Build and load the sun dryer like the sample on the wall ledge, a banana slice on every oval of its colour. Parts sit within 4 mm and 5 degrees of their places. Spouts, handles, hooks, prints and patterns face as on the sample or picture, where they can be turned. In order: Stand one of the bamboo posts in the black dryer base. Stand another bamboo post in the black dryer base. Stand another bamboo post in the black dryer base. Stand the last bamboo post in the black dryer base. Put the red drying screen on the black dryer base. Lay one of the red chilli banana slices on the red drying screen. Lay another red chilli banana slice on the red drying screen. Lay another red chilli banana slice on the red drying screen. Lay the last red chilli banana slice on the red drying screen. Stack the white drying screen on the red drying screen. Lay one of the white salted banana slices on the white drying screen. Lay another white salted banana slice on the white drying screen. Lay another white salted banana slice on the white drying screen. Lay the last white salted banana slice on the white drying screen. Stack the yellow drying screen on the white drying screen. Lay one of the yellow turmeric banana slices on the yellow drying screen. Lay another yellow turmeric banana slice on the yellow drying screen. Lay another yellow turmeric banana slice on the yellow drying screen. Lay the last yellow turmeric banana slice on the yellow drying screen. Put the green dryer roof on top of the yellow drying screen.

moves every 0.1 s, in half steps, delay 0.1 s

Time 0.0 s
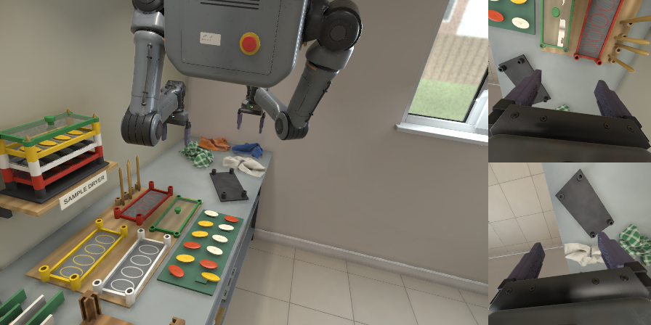C525 R518610558500600500403500523094e548573475 L439619524500600500403500523094e436574434

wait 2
Re508498507
hold
Re514496512
hold
Re513494514
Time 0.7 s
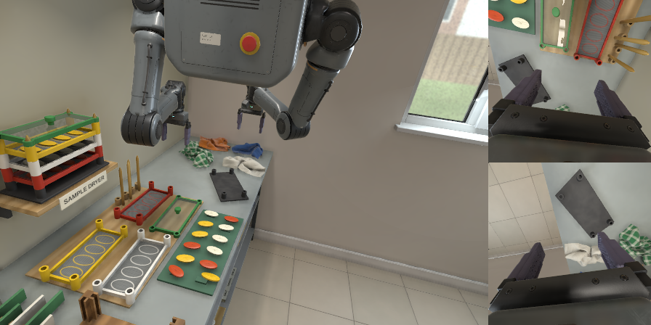C525 R518610558500600500403500523094e550572477 L439619524500600500403500523094e436574434

hold
hold
hold
hold
B502499503
B505496509
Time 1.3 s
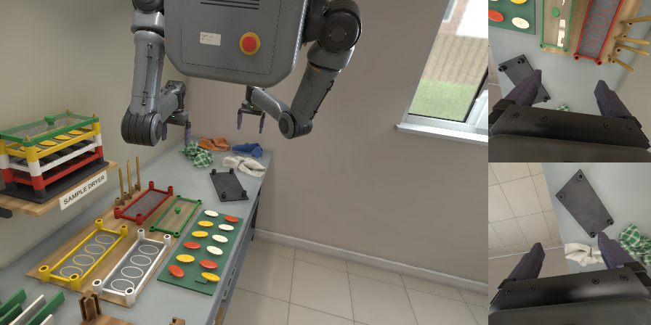C525 R518610558500600500403500523094e552572479 L439619524500600500403500523094e436574434

B509492517
B514488525
B518485533
B522483540
B526480546
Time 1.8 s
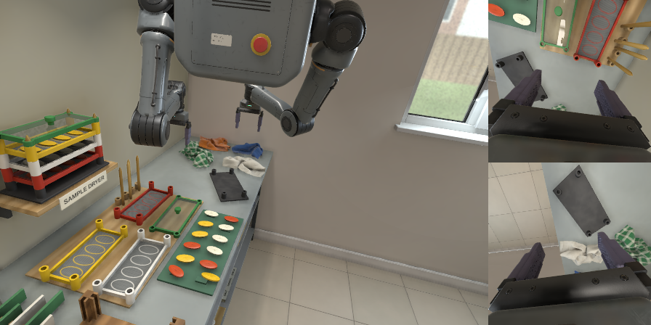C525 R514610567500600500401500513094e556572491 L439619524500600500401500513094e446574434

B529478553
B533475559
B536473564
B538471568
B540470572
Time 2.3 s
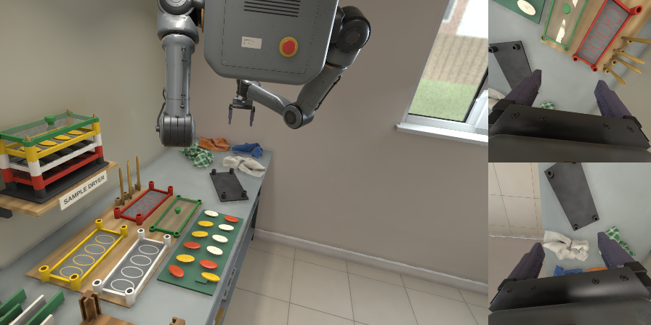C525 R502610583500600500401500489094e561572520 L439619525500600500401500489094e467574439

B543469575
B545468578
B546467580
B546466581
B546466582
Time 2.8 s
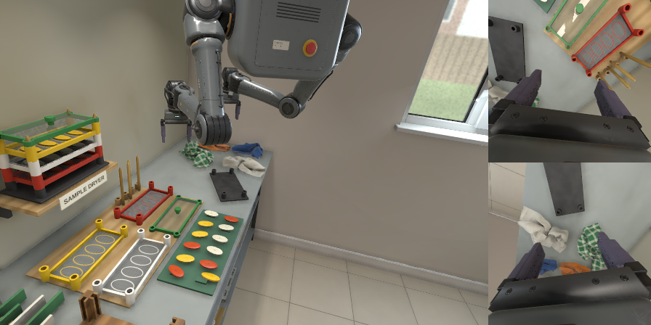C525 R484610599500600500407500463094e557572557 L439619526500600500407500463094e492574452

B546467581
B545467580
B544468578
B542469575
B541470572
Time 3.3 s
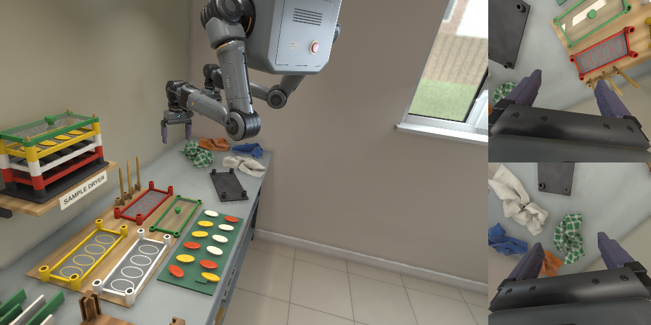C525 R460610610500600500423500436094e542572592 L439619526500600500423500436094e511574472

B538471568
B535473563
B532476558
B529478552
B526480546
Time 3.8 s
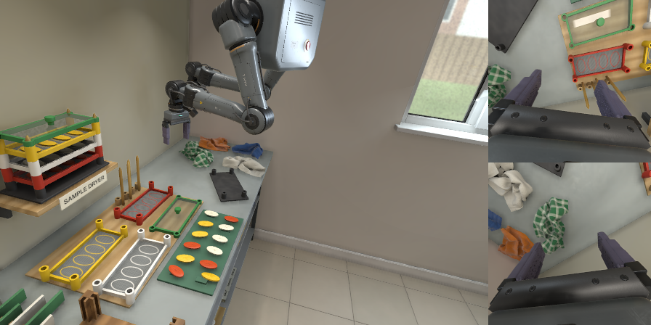C525 R438610613500600500441500419094e523572615 L439619527500600500441500419094e522574491

B522483539
B517486532
B513489524
B509492517
B505496509
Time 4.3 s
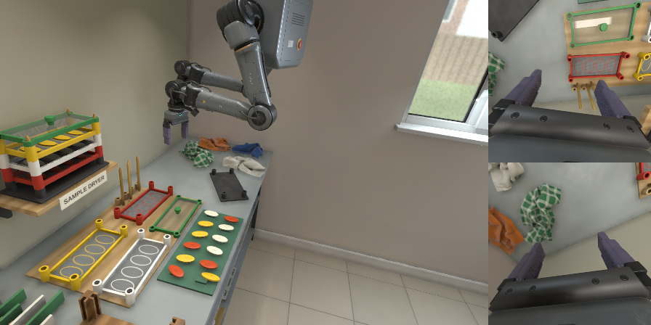C525 R426610613500600500452500412094e512572624 L439619528500600500452500412094e525574501

hold
hold
hold
hold
E499500
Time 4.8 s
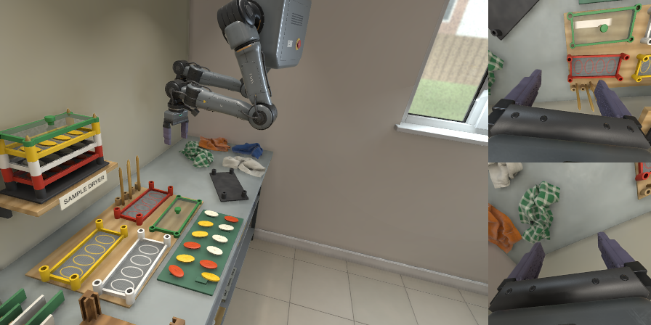C525 R426610613500600500452500412094e512572624 L439619527500600500452500412094e525574501

E484501
E456502
E423503
E396504
E382505
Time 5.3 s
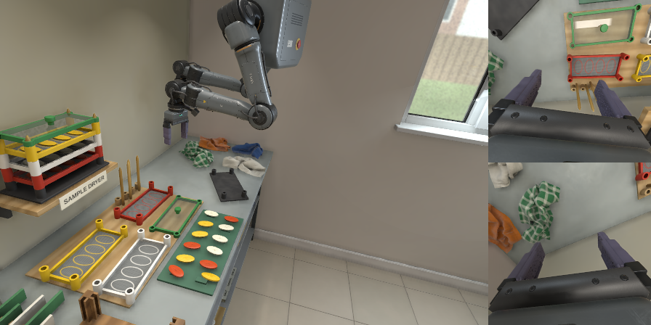C525 R426610613500600500452500412094e512572624 L439619527500600500452500412094e525574501

E386505
E407504
E441503
hold
hold
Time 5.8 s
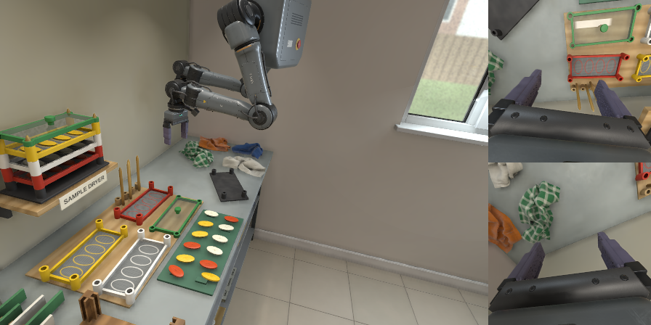C525 R426610613500600500452500412094e512572624 L439619527500600500452500412094e525574501

hold
hold
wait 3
R500508500e500508500 L500508500e500508500
R500524500e500524500 L500524500e500524500
R502534499e500534500 L500534500e500534500
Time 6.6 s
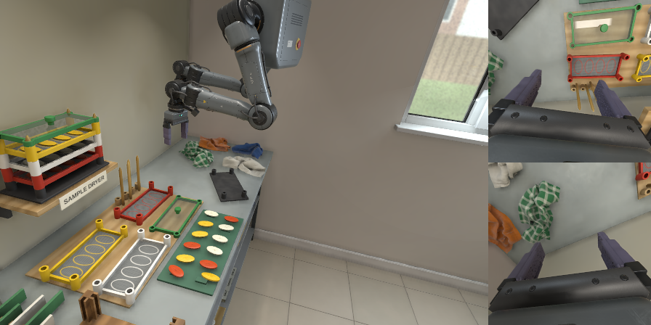C525 R426611613500600500452500412094e512574624 L439621527500600500452500412094e525576501

R500530500e500534500 L500530500e500534500
R498518501e498522501 L500518500e500522500
hold
R500500500
hold
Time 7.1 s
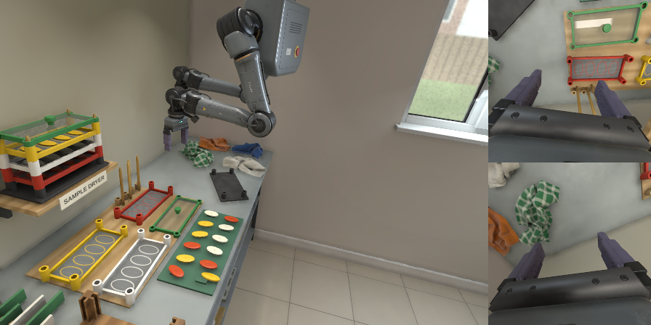C525 R426617613500600500452500412094e512579625 L439626527500600500452500412094e525581501

hold
hold
R521514518500506500500 L477508503500496500500
R547526536500514500500 L453516505500492500460
R565536553500520500500 L432524509500488500460
R575540559500522500500 L419528510500486500460
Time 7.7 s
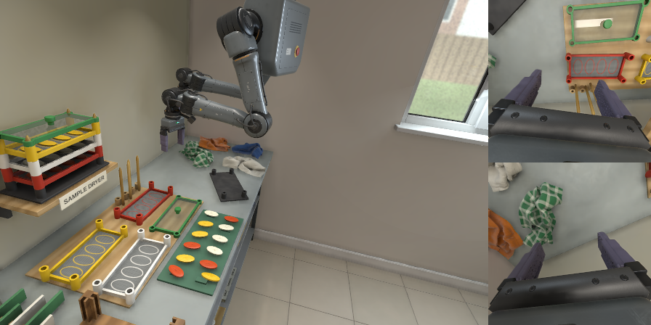C525 R433620618500600500446500416094e521583628 L432629528500600500456500410094e516585504

R582544563500522500500 L412528509500486500500
R580544564500522500500 L412528509500486500460
R580544564500524500500 L413528508499486503461
R579544562500524500500 L415528507499484503500
R581546561501524497500 L426524506500486500500
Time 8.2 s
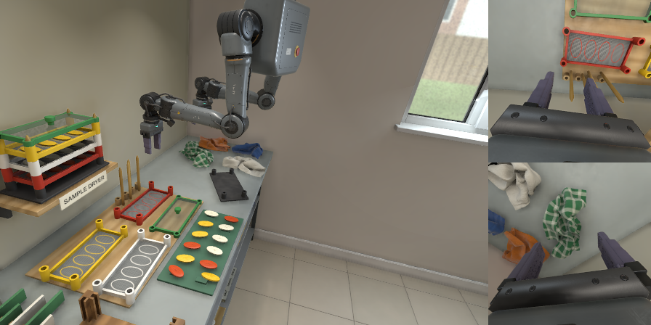C525 R457634637499600500427499431094e544587631 L406638531500600500471500404041e493588511

R579544562501524497500 L437520505500490500500
R579542562500522500500 L455514506500494500500
R581542561500522500500 L472510504501496502500
R574542557502522499500 L487506500
R563536550502520499500
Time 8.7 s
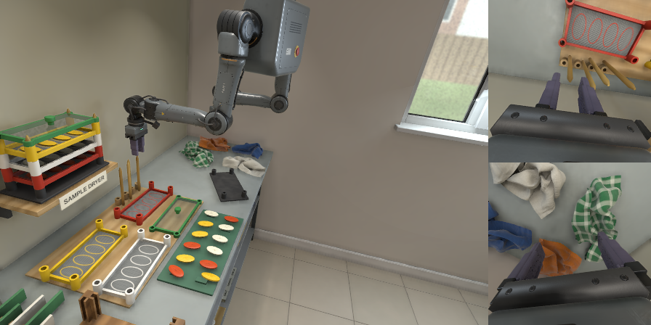C525 R477644652500600499415500447094e560588623 L395641532500600500477500403034e483588514

R548526538500514500500
R531518524500508500500
R516508512
hold
hold
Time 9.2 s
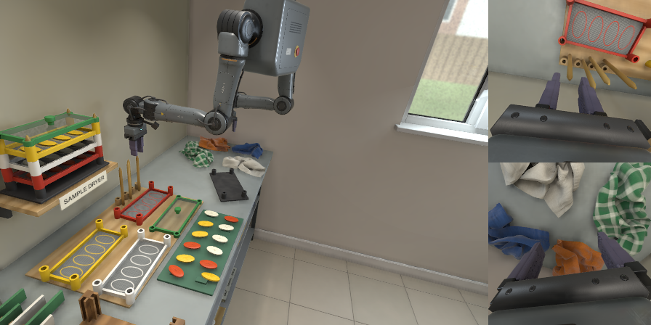C525 R487649660500600500411500455094e562588617 L394641532500600500476500403034e483588514

hold
hold
L498524501
L498550501
L498568501
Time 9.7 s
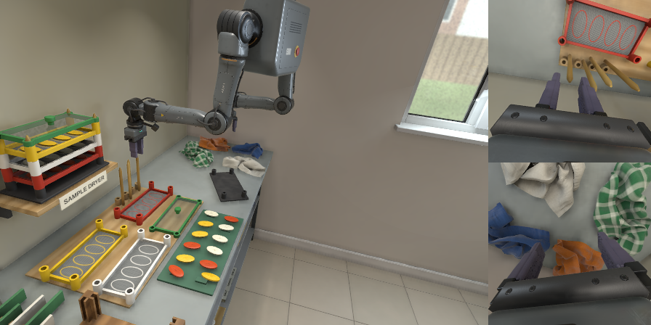C525 R487649660500600500411500455094e562588617 L394649532500600500476500403034e483588515

L500574500
L501564502
L501550502
L500538500
L499526498
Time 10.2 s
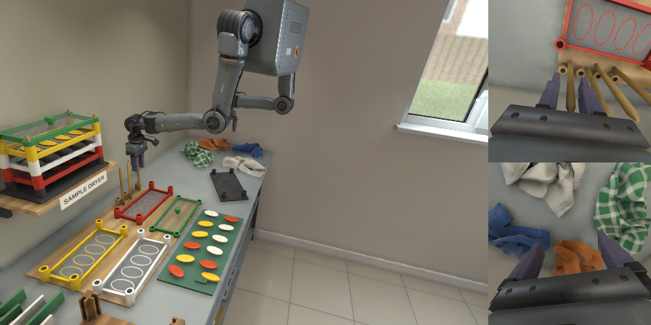C525 R487649660500600500411500455094e562588617 L394663532500600500476500403034e481588517

L500512500
L500504500
hold
L500500500500500500466
hold
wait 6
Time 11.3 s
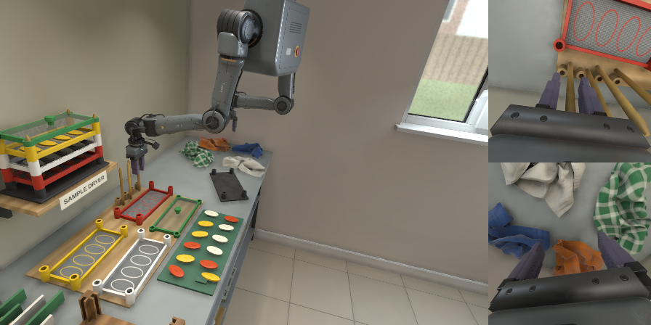C525 R487649660500600500411500455094e562588617 L394665532500600500476500403034e481588517

hold
hold
hold
hold
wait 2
L500470500
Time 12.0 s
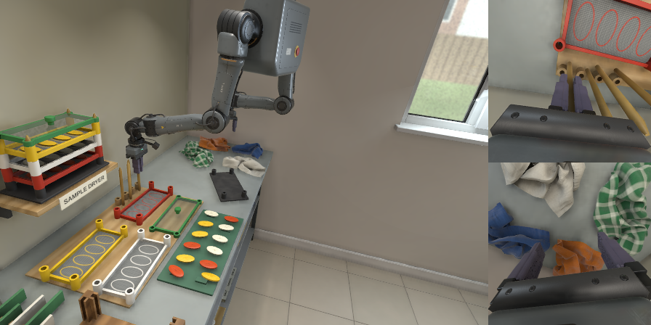C525 R487649660500600500411500455094e562588617 L394664532500600500476500403011e481588517

L503438501
L517424511499496498500
L539428522499492498500
L565456540500490500500
L585488552500486500500
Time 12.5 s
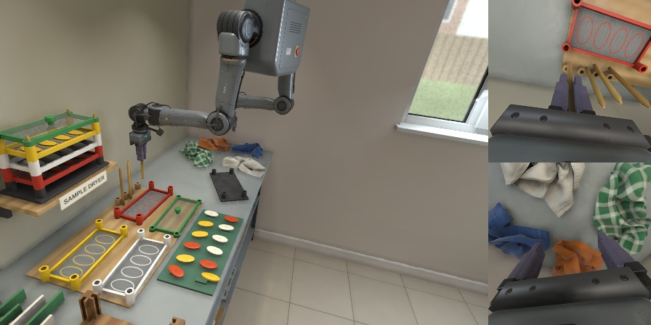C525 R487649660500600500411500455094e562588617 L402648537499600500481500402011e489588513

L595504558499484498500
L594506556500484500500
L591506555502486499500
L591506555502486499500
L592504557500486500500
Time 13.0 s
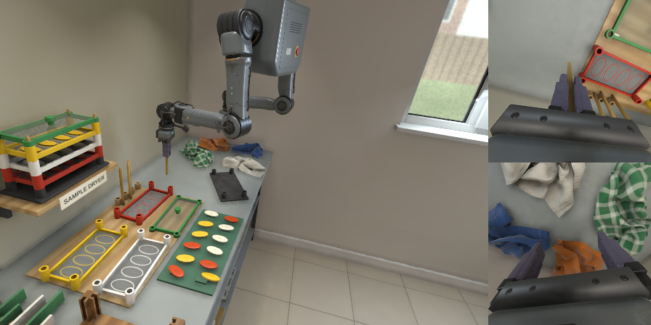C525 R487649660500600500411500455094e562588617 L428649553500600500496500400011e503587504

L594504556500484500500
L592504557502484499500
L591504558501484497500
L592502557501484497500
L591502555500486500500
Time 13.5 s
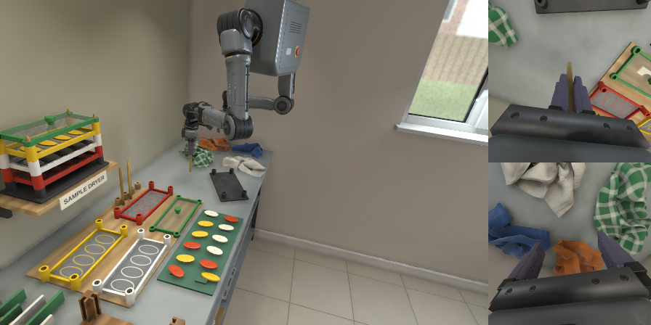C525 R487649660500600500411500455094e562588617 L456650570500600500513500401011e502586495

L594504556500486500500
L592506557502486499500
L592504557502486499500
L591502555499484498500
L591502555499484498500
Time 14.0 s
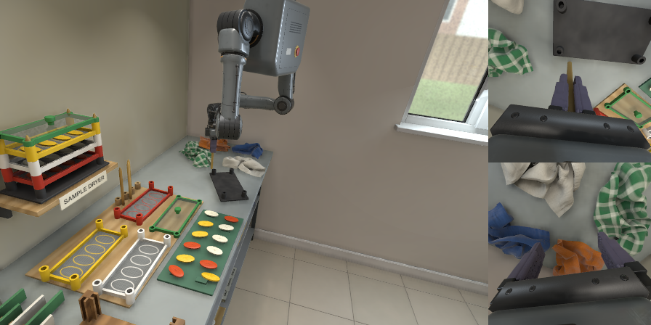C525 R487649660500600500411500455094e562588617 L479651583500600499525500403011e492587499

L592502557502486499500
L586504554502486499500
L572506545500486500500
L548512531500492500500
L527516517502496499500
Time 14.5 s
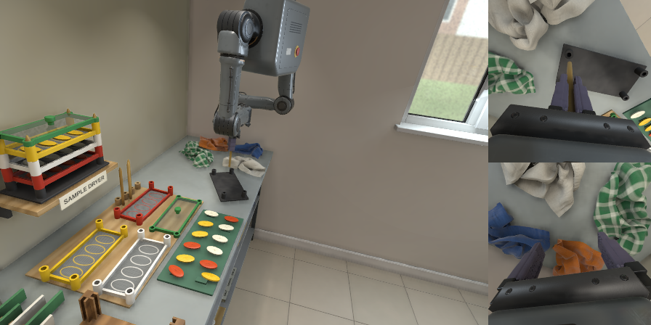C525 R487649660500600500411500455094e562588617 L500653596499600500537500407011e493588512

L513512507
hold
hold
hold
L499504498
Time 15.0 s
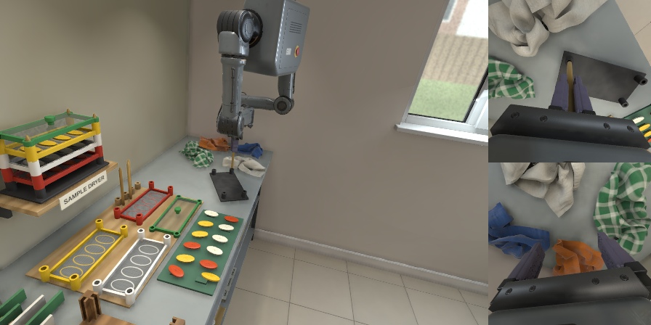C525 R487649660500600500411500455094e562588617 L501655597500600500538500407011e496588513

L497508499
L498512501
L501516502
L500520500
L499522498
